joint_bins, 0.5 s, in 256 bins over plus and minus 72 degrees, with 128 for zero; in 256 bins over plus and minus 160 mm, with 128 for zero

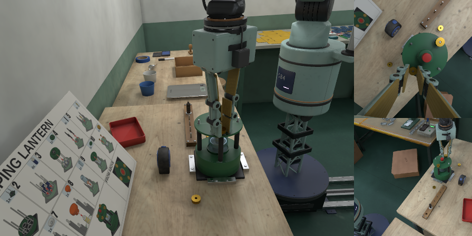R joints -34 46 82 0 51 110, 773 499 179, 0 0 -100, -97 -25 0, 23. Torso joints 233. Base. Camera 1049 998 525, -26 -83 -49, -94 33 -6

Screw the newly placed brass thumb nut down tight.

128 128 128 128 128 175 55 128 128 128 128
